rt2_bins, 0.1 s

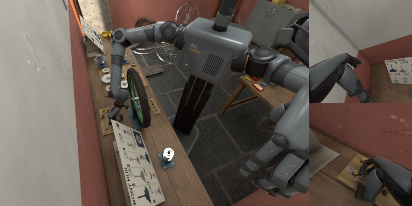R 474 -357 12, 9 30 -95, 87 -49 -7, 10, tips 17 27 108, 25 64 109, 6 44 66, -13 42 58. L 561 232 641, 0 0 -100, -100 0 0, 96, tips 17 13 122, 29 -106 123, 6 -107 125, -18 -107 121. Base. Camera 757 111 892, -53 -32 -79, -56 83 5

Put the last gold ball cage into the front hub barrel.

0 129 128 134 128 129 126 255 128 129 128 128 128 128 128 128 127 128 128 128 128 128 128 128 128 128 0 128 128 128 128 128 128 128 128 128 128 128 128 128 128 128
